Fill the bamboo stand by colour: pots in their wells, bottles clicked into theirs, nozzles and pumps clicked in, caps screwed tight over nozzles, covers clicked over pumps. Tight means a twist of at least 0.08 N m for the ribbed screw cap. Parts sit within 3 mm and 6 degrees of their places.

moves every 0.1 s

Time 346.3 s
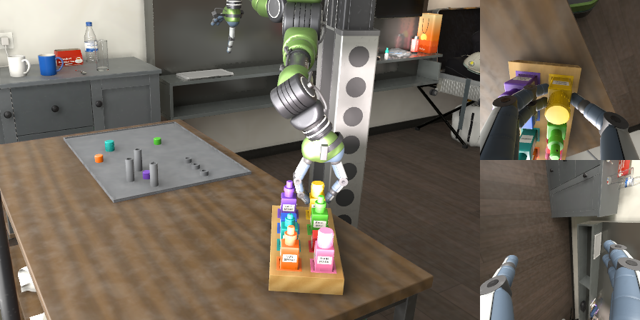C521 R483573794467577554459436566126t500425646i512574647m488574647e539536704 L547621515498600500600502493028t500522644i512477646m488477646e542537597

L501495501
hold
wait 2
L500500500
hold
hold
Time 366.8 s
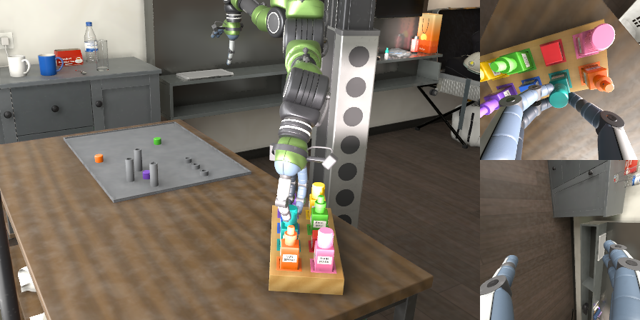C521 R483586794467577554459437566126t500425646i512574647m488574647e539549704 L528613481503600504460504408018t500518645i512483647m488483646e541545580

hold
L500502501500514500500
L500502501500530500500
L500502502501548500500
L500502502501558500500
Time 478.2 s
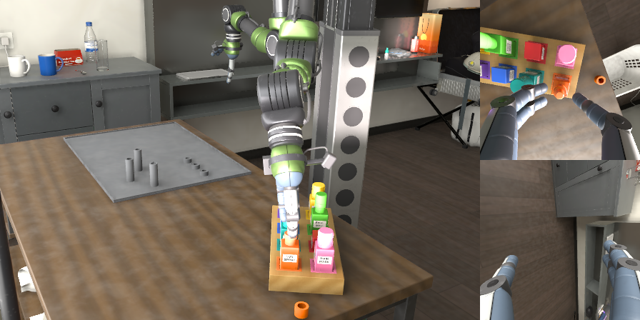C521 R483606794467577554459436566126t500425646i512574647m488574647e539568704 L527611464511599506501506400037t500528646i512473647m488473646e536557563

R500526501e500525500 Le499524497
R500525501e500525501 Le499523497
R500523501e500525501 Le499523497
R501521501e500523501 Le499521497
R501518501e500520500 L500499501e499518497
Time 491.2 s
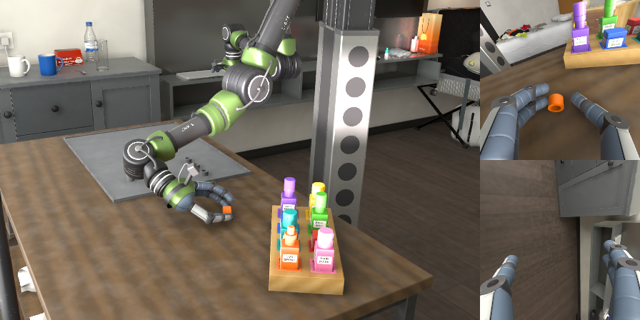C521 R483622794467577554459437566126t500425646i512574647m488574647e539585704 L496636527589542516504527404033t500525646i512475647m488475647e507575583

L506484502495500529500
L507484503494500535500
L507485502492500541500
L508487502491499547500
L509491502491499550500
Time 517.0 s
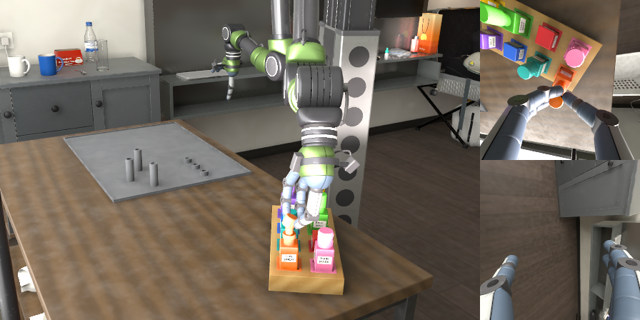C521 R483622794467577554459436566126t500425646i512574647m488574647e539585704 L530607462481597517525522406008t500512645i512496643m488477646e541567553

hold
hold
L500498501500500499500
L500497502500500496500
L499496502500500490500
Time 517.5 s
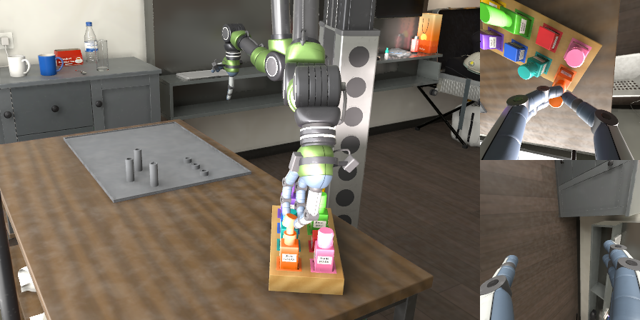C521 R483622794467577554459436566126t500425646i512574647m488574647e539585704 L530607462483597517525521406008t500512645i512496642m488477647e540567553

L498495502501500484500t500497499i500499501
L497495502501500480500t500498499i500497502m500505499
L496496502501500478500
L497497503501500480500
L497498502501500483500t500497499
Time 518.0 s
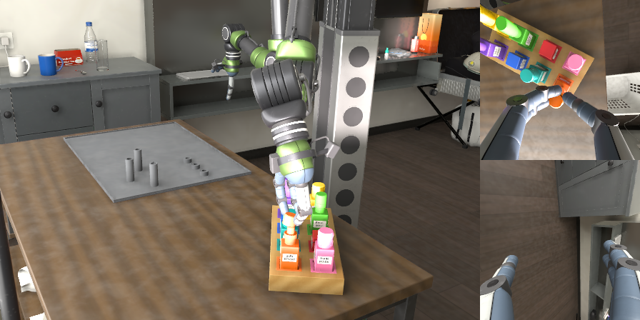C521 R483622794467577554459436566126t500425646i512574647m488574647e539585705 L529606462512597519531515406010t500512645i512494644m488477647e533566552

L499498502500500489500
L500499501500500494500
hold
L501499501
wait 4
L502499501
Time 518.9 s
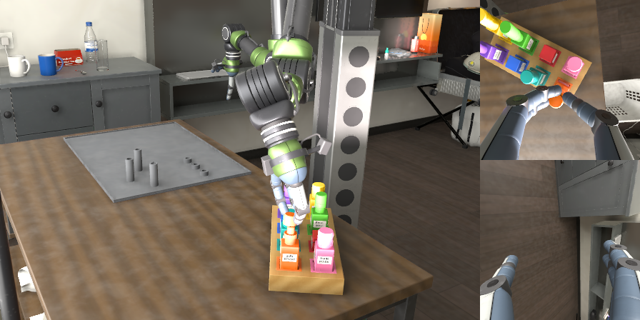C521 R483622794467577554459436566126t500425646i512574647m488574647e539585705 L529606462519596519532513406010t500512645i512494644m488477647e531565551

hold
hold
hold
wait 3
L500499501504500496500m500504499
L500499501507500492500
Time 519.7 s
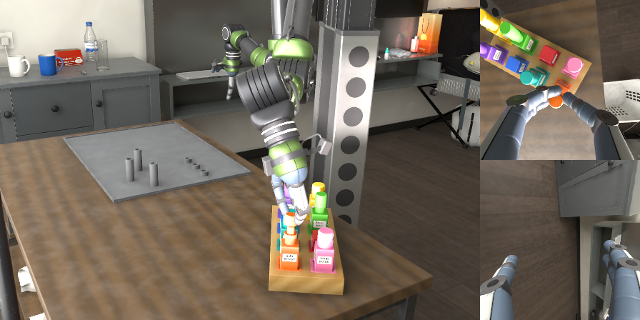C521 R483622794467577554459436566126t500425646i512574647m488574647e539585705 L529606463520596520532513406010t500512645i512494644m488477647e531564551

L499500500508500491500
L500500501506500492500
L500500501
hold
hold
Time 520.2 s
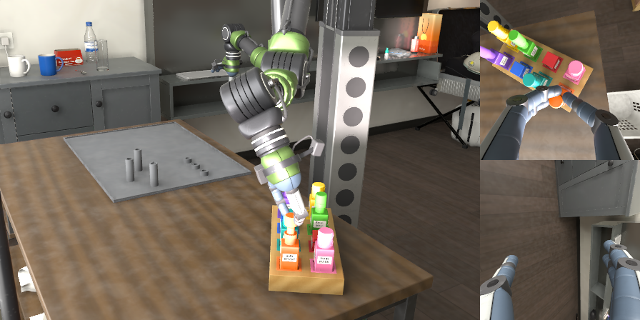C521 R483622794467577554459436566126t500425646i512574647m488574647e539585705 L529606463529591528534518407010t500512645i512494644m488477647e528560547

L501498501
hold
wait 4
L501501501
L501503501
L501504501
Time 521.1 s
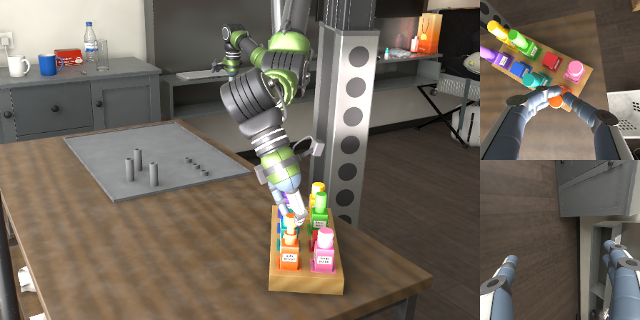C521 R483622794467577554459436566126t500425646i512574647m488574647e539585705 L529607463529591528534518407010t500512645i512494644m488477647e528560547

L501503501
L501502501
hold
hold
hold
L500501501
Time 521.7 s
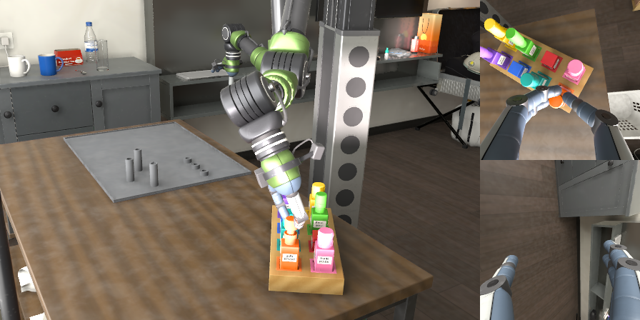C521 R483622794467577554459436566126t500425646i512574647m488574647e539585705 L529608462529591528534518407010t500512645i512494644m488477647e528560547

L500504501
L501505501
L501504501
hold
hold
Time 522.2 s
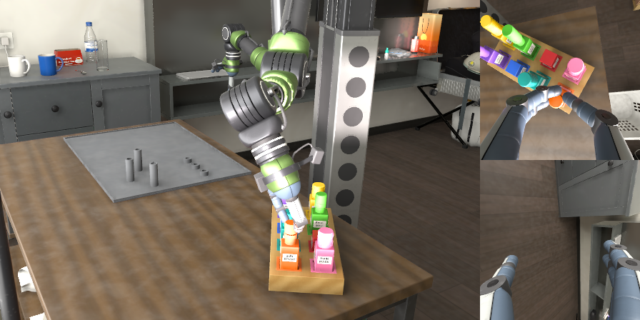C521 R483622794467577554459436566126t500425646i512574647m488574647e539585705 L529610462529591528534518407010t500512645i512494644m488477647e528560547

hold
L501500501t500498499m500502500
Lt500499500i500499500m500501500
Lt500501500m500499500
Lt500503500i500498500m500498500
L501498501t500504500i500496500m500497500
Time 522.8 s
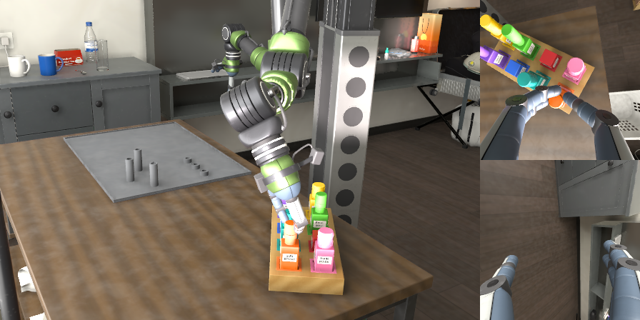C521 R483622794467577554459436566126t500425646i512574647m488574647e539585705 L529610462529591528534518407012t500514645i512493644m488475647e528560547

L501496501500500501500t500505500i500495501m500496500
L501491501496500505500t500512500i500485502m500492499
L502487502492499511500i500486502m500495499
L501488503489498516500i500488502m500499500
L500491504487498519500t500503500m500504500
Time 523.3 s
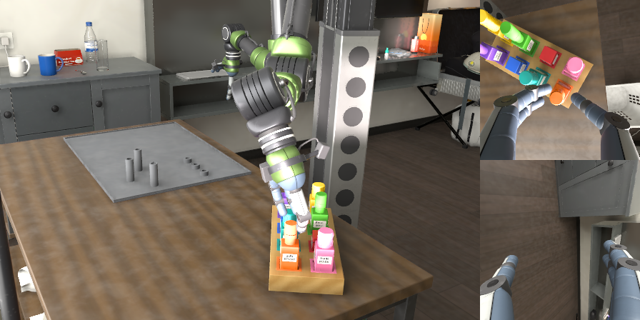C521 R483622794467577554459436566126t500425646i512574647m488574647e539585705 L529607462519596521533514407036t500526645i512478646m488469647e531564551

L500497504487498519500m500505500
L500500504488499517500i500498500
L500500502492499511500
hold
hold
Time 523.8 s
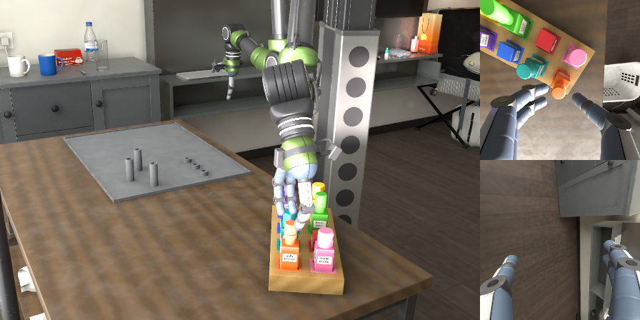C521 R483622794467577554459436566126t500425646i512574647m488574647e539585704 L528607463498600506532507406036t500527645i512474646m488473647e536571559

hold
Lt500496500i500504500m500504500
Lt500495500i500505500m500505500
Lt500495500m500505500
Lt500495500i500505500m500505500
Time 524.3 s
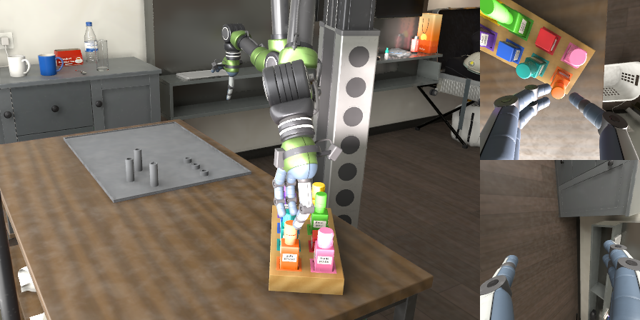C521 R483622794467577554459436566126t500425646i512574647m488574647e539585704 L528607463498600506532507406026t500522645i512478646m488478647e536571559

Lt500495500i500505500m500505500
Lt500495500i500505500m500505500
Lt500495500i500505500m500505500
Lt500495500i500505500m500505500
Lt500495500i500505500m500505500
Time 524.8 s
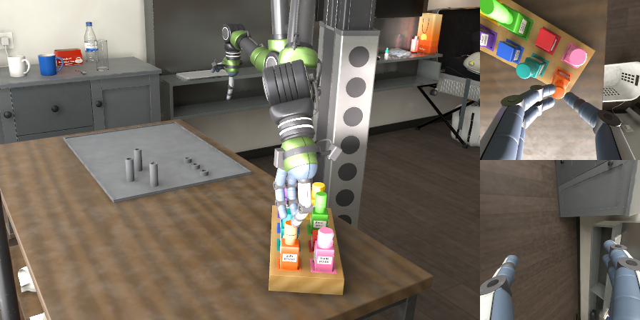C521 R483622794467577554459436566126t500425646i512574647m488574647e539585704 L528607463498600506532507406011t500514645i512486646m488485647e536571559

Lt500495500i500505500m500505500
Lt500495500i500505500m500505500
Lt500495500i500505500m500505500
Lt500495500i500505500m500505500
Li500505500m500505500
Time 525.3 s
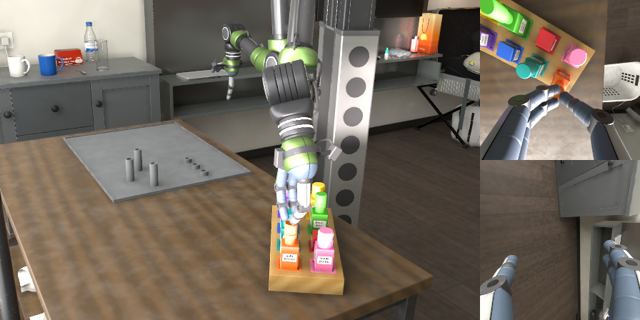C521 R483622794467577554459436566126t500425646i512574647m488574647e539585704 L528607463498600506532507406000t500507645i512493647m488493647e536571559

Lt500490495i500508496m500508496
Lt500476485i500519490m500520490
Lt500472481i500523487m500523487
Lt500480487i500517491m500517491
Lt500489494i500510495m500510495
Lt500496497i500504498m500504498
Lt500501500i500499500m500499500
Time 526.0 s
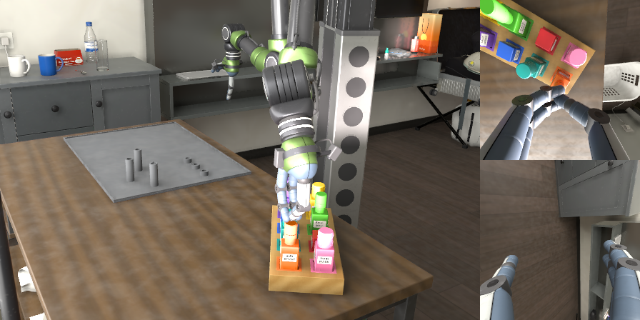C521 R483622794467577554459436566126t500425646i512574647m488574647e539585704 L528607463498600506532507406000t500500642i512498645m488498645e536571559

Lt500505502i500497501m500497501
Li500497501m500497501
hold
Lt500503501
Li500498501m500498501
hold
Lt500503501
L501500501i500498501m500498501
L500502502t500504501
L500504502
L500505502t500503501
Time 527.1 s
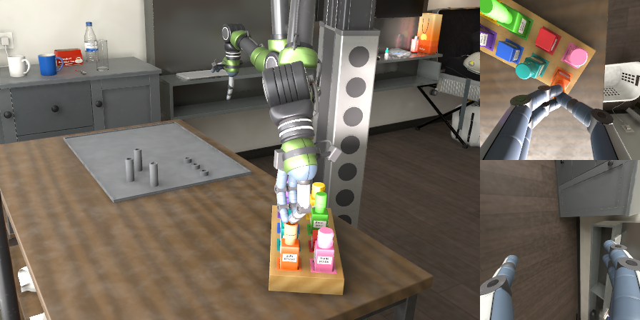C521 R483622794467577554459436566126t500425646i512574647m488574647e539585704 L528608463498600507532507406000t500504643i512495646m488495646e536571559

L501506501
L501510502
L501513503
L501516504t500500501m500498501
L501519504t500485492i500510495m500510495
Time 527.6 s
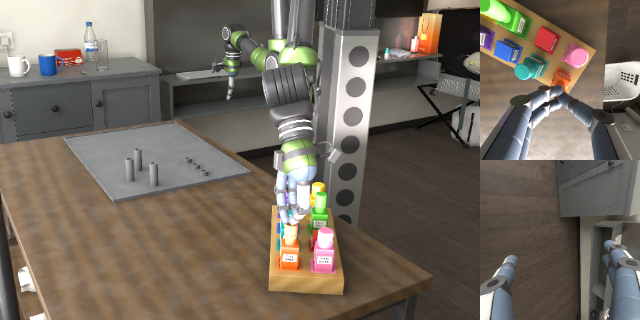C521 R483623795467577554459437566126t500425646i512574647m488574647e539585704 L528608463498600505532506406000t500505643i512496645m488496645e536571559

L501521504t500471480i500522487m500522487
L501521503t500465471i500528481m500528481
L501519503t500468474i500526484m500526484
L501516501t500476481i500519489m500519489
Lt500482486i500513495m500512495
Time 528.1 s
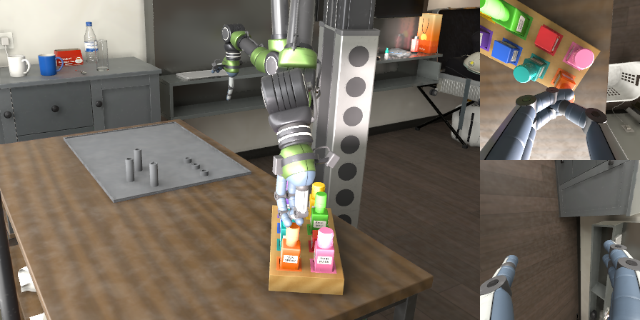C521 R483623795467577554459437566126t500425646i512574647m488574647e539585704 L527611464498600505532505406000t500489634i512510635m488510635e536572561

Lm500512495
Lt500481485i500513494m500513494
hold
L501508499t500481484
L501502498
L501498496t500484487i500510496m500510496
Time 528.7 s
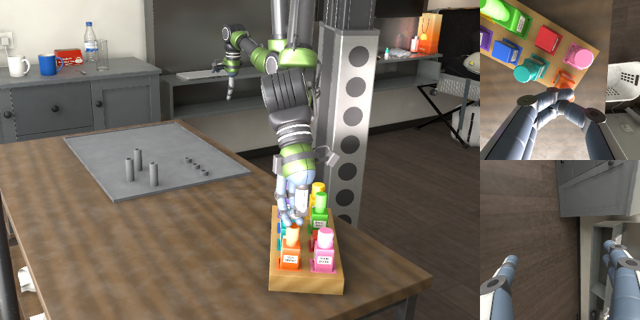C521 R483623795467577554459437566126t500425646i512574647m488574647e539585704 L528610464498600505532505406000t500489635i512510637m488510637e536572561

L501494496t500489492i500507498m500507498
L501491498t500493496i500505500m500504499
L501489500t500499500i500500502m500500502
L501490501t500506504i500495504m500494504
Lt500512506i500491506m500491506
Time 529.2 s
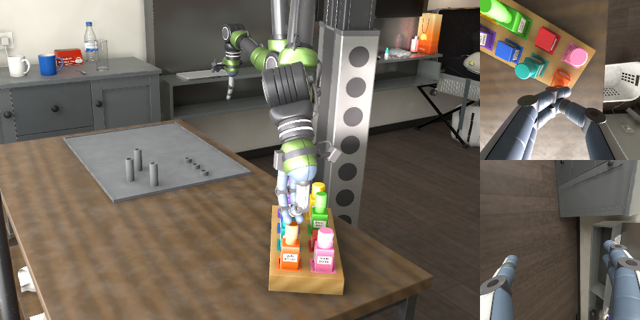C521 R483622794467577554459436566126t500425646i512574647m488574647e539585704 L528607463498600506532507406000t500491638i512507642m488506642e536571559

Lt500513507i500490506m500490506
Lt500513506
Li500490505m500490505
Lt500513505m500490505
Li500490505
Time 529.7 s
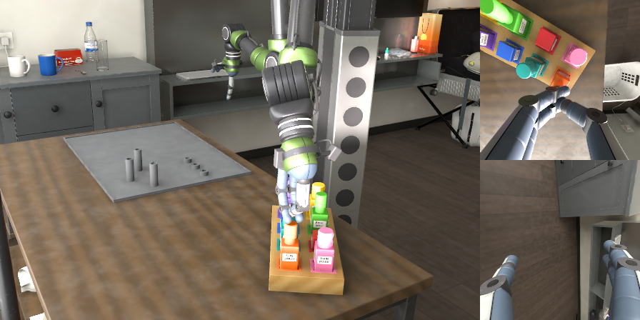C521 R483622794467577554459436566126t500425646i512574647m488574647e539585704 L528607463498600507532507406000t500494638i512506644m488506643e536571559

Li500490506
Lt500512505i500489506m500489506
hold
Lt500512504m500488506
hold
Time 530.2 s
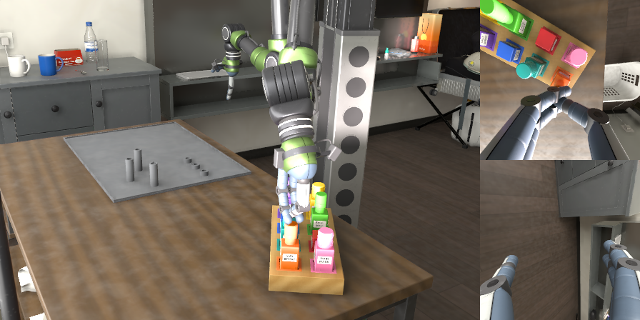C521 R483622794467577554459436566126t500425646i512574647m488574647e539585704 L528607463498600506532507406000t500495638i512508644m488508644e536571559

hold
L501498501t500516504i500482506m500482506
L501497501t500525505i500474507m500473507
L501496501t500531504i500472506m500467507
Lt500531505
hold
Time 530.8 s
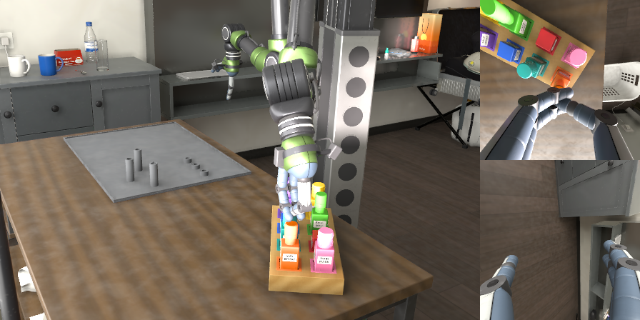C521 R483622794467577554459436566126t500425646i512574647m488574647e539585704 L528606463498600506532507406000t500501634i512510638m488509638e536571559

Lt500528507i500469512m500464512
Lt500527507i500469512m500464512
hold
Lt500527506i500468512m500463512
Lm500463513
Lt500525506m500466513
Lt500512503i500478504m500487502
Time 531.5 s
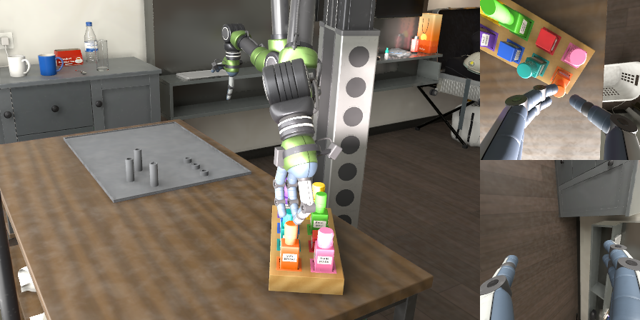C521 R483622794467577554459436566126t500425646i512574647m488574647e539585704 L528606463498600506532507406027t500525639i512484648m488477649e536571559

Lt500504503m500496499
Lt500501503i500494499
Lt500499503i500498499m500500499
Lt500498502i500500499m500501499
hold
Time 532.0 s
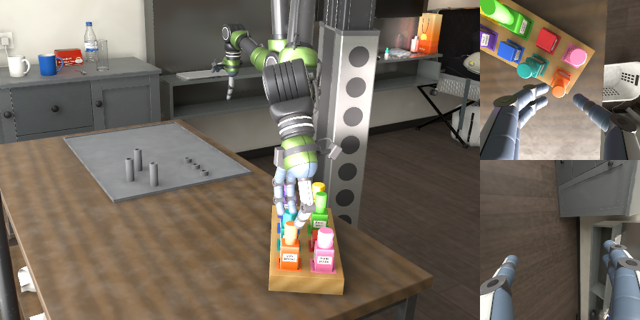C521 R483622794467577554459436566126t500425646i512574647m488574647e539585704 L528606463498600506532507406036t500528643i512475648m488474648e536571559

Lt500499501
Lt500499501i500500499
Lm500500499
L500499502500504500500t500503501i500496499m500496499
L500500503499512500500i500496500
L500502503499518500500i500497500m500497500
L500506503498520500500t500501501m500499500
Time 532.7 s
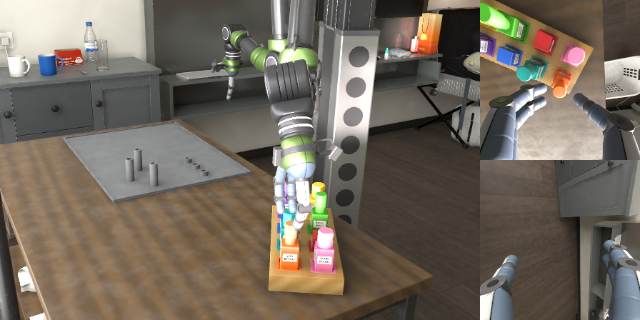C521 R483622794467577554459436566126t500425646i512574647m488574647e539585704 L528607463499600506522506403041t500529645i512472647m488472647e536572560

L500512503499516500500
L500519503
L500523502
L500526501
L501525501
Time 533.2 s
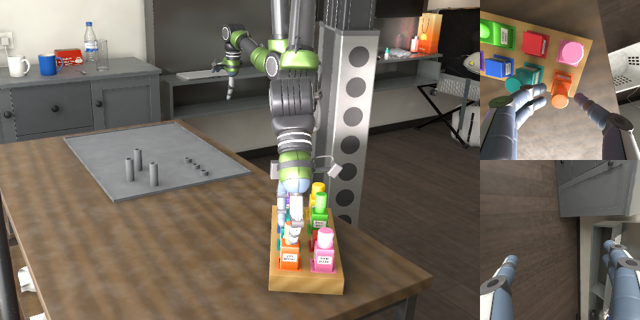C521 R483622794467577554459436566126t500425646i512574647m488574647e539585704 L527615464500600506508506400041t500530646i512471647m488472647e537573562

L501522501
L501516502
L501510501
L501506501
hold
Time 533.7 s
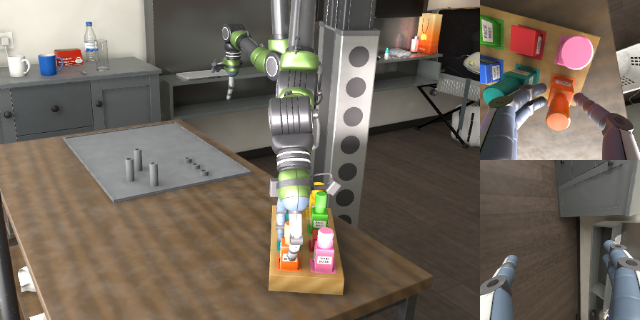C521 R483622794467577554459436566126t500425646i512574647m488574647e539585704 L527622464500600506508506400041t500530646i512471647m488472647e538574563

hold
hold
Lt500495500i500505500m500505500
hold
Lt500494500i500506500m500505500
Lt500494500i500506500m500502500
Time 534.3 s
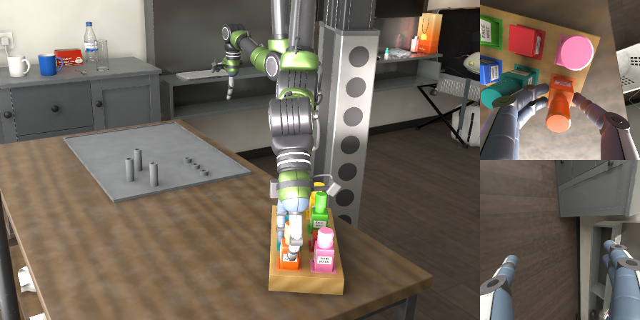C521 R483622794467577554459436566126t500425646i512574647m488574647e539585704 L527623464500600505508505400033t500526646i512476647m488475647e538574564

Lt500499500i500506500m500501500
Lt500495498i500504499m500505499
Lt500484494i500511496m500513496
L500499501t500474489i500518493m500520493
L500498501t500472487i500521491m500523491
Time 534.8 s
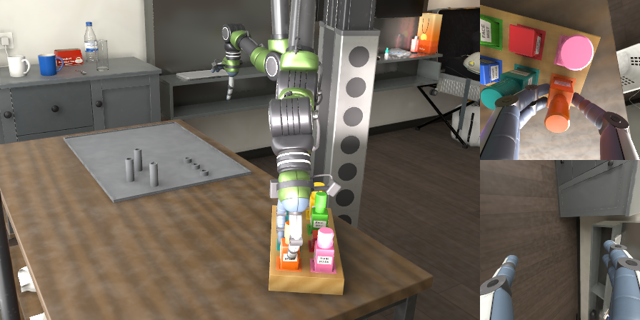C521 R483622794467577554459436566126t500425646i512574647m488574647e539585704 L527623464500600506508506400028t500523645i512478647m488476647e538574564

L500496501t500473488
L501494501i500521492
L501493501
L501494501
hold
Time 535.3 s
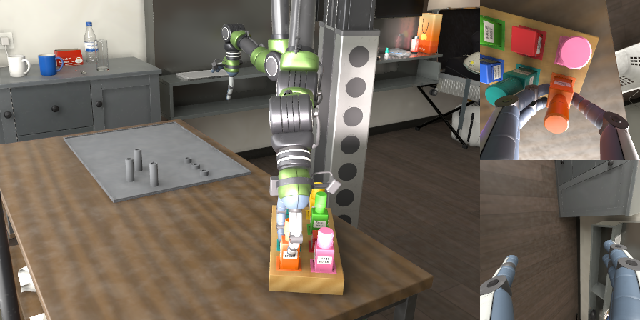C521 R483622794467577554459436566126t500425646i512574647m488574647e539585705 L527621464500600506508505400028t500522645i512479646m488476646e537574563

hold
L500499501
hold
hold
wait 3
L501501501500503500500
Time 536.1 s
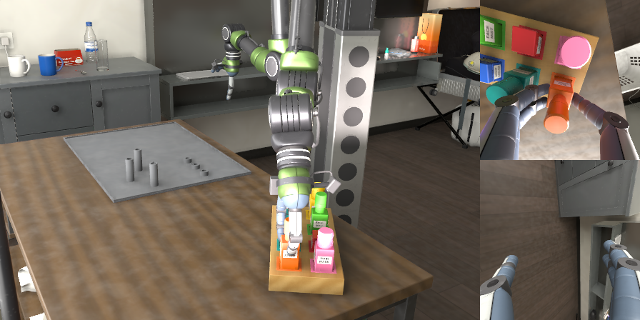C521 R483622794467577554459436566126t500425646i512574647m488574647e539585704 L527621464500600506508506400028t500522645i512479646m488476646e537574563

L501504501500505499500
L502504501500505499500
L501503501
L501501501
L501502501
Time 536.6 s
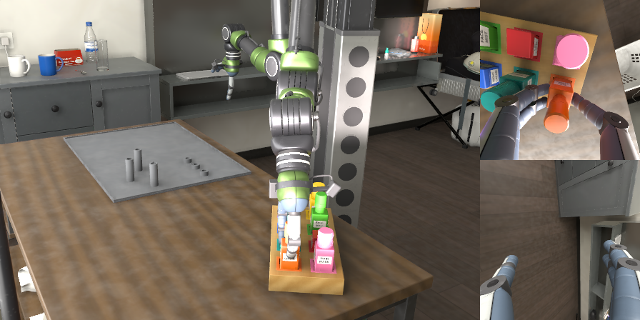C521 R483622794467577554459436566126t500425646i512574647m488574647e539585704 L527623464501600506503506400028t500522645i512479646m488476646e538574563

L501503501
L501505502
L501509503
L501513504
L501518505
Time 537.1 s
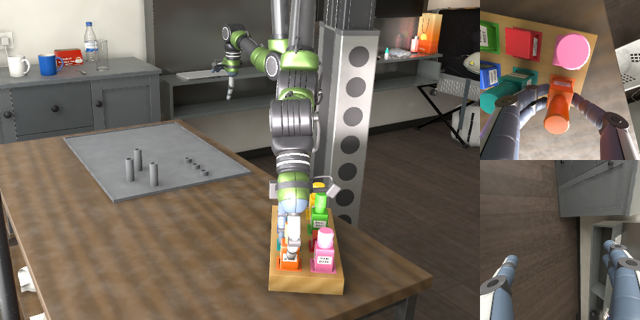C521 R483623795467577554459437566126t500425646i512574647m488574647e539585704 L527623464501600505503505400028t500522644i512478646m488476646e538574564

L501523506
L501524506
L502522506
L501516504
L501510503
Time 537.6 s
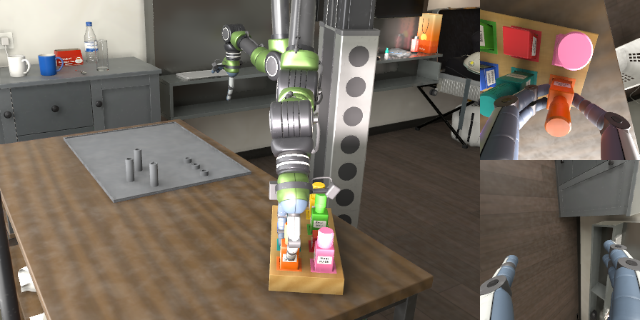C521 R483623795467577554459437566126t500425646i512574647m488574647e539585704 L527624464501600503502503400027t500523644i512479645m488477645e538574564

L501506501
L501504501
L501503501
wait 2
L501501501t500476491i500519493m500520494
L501499501t500482494i500514495m500515496
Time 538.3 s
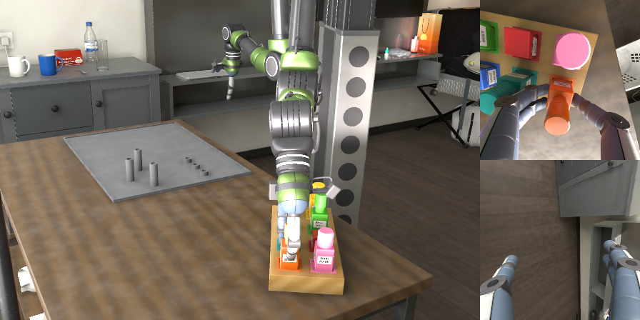C521 R483622794467577554459437566126t500425646i512574647m488574647e539585704 L527624464501600505502505400028t500522644i512479646m488476646e538574564

L501497501t500487497i500510497m500511498
L501496501t500491498i500507498m500508498
L501495501t500493499i500506499m500507499
L501495501t500494499i500505499m500506499
L501495501t500495499i500504499m500505499
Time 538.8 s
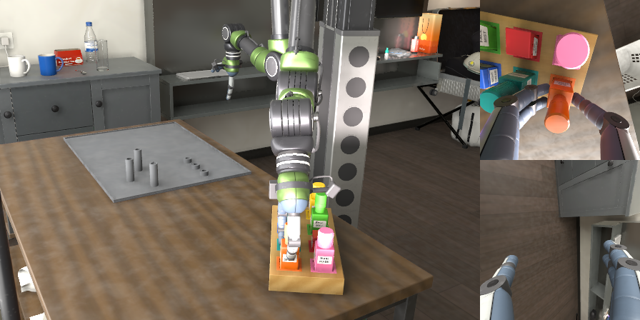C521 R483622794467577554459436566126t500425646i512574647m488574647e539585704 L527623464501600506503506400030t500524645i512477647m488475647e538574564

Lt500496499i500503499m500504499
hold
Lt500496499m500503499
Lt500497499i500502499
Lt500498500i500502500m500502500
Lt500499500i500501500m500501500
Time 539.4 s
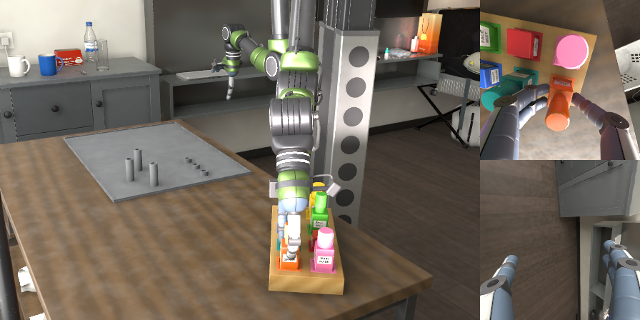C521 R483622794467577554459436566126t500425646i512574647m488574647e539585705 L527622464501600506503506400032t500525646i512477647m488475647e538574564

Lt500501500i500499500m500499500
Lt500502500i500498500m500498500
L501496501t500503500i500498500m500498500
L501490501i500498500
L500483501i500498500
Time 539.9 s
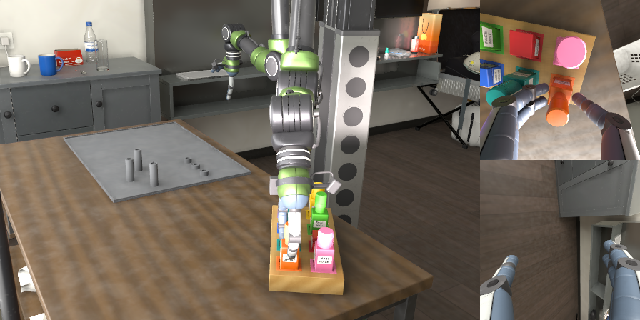C521 R483622794467577554459436566126t500425646i512574647m488574647e539585704 L528620464501600506503506400037t500528646i512474647m488473647e538574563

L500479500500496501500
L500480500500492501500m500501500
L501485500500490501500
L501490501500492501500
L501494501500495500500
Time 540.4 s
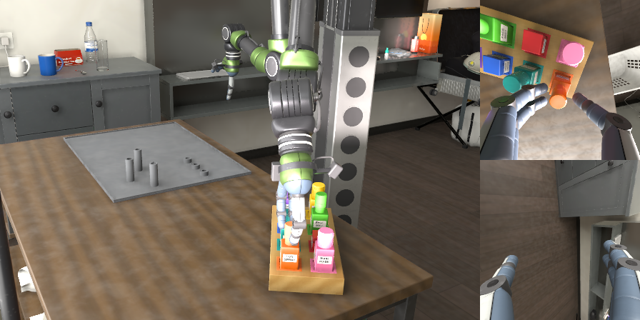C521 R483622794467577554459436566126t500425646i512574647m488574647e539585704 L527614463499600506513506401037t500528646i512473647m488473647e537573562

hold
L501498500500499500500
hold
hold
L500499501t500495500i500505500m500506500
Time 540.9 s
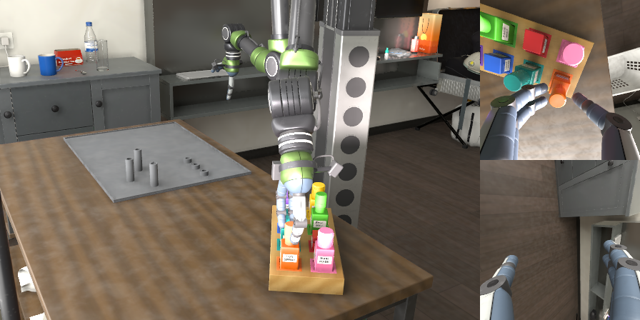C521 R483622794467577554459436566126t500425646i512574647m488574647e539585704 L528613463499600506514506401037t500528646i512473647m488474647e537573561

Li500506500
Lt500495500i500506500m500506500
Lt500495500i500506500m500507500
Lt500495500i500506500m500506500
Lt500495500i500506500m500507500
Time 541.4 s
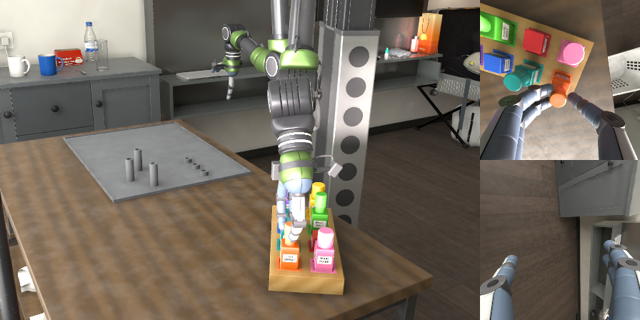C521 R483622794467577554459436566126t500425646i512574647m488574647e539585704 L527613463499600506514506401020t500519646i512482647m488483647e537573561

Lt500495500i500507499m500502499
L501499501t500495500i500501499
Lt500498500i500503499m500504499
Lt500499499
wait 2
L501497501
L501496501
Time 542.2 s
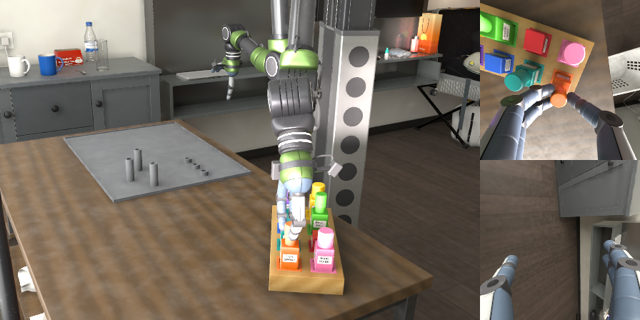C521 R483622794467577554459436566126t500425646i512574647m488574647e539585704 L527613463499600506514506401017t500518646i512484647m488484647e537573562

L501495500
L501494500
hold
hold
Lm500502499
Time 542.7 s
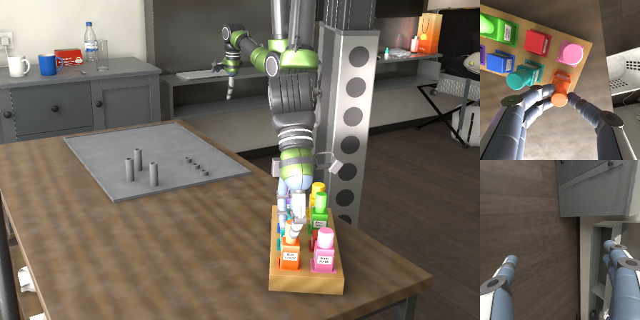C521 R483622794467577554459436566126t500425646i512574647m488574647e539585704 L528612463499600506514506401016t500518646i512484647m488485647e537573561

hold
hold
hold
L500500502
L501501502
L501502501
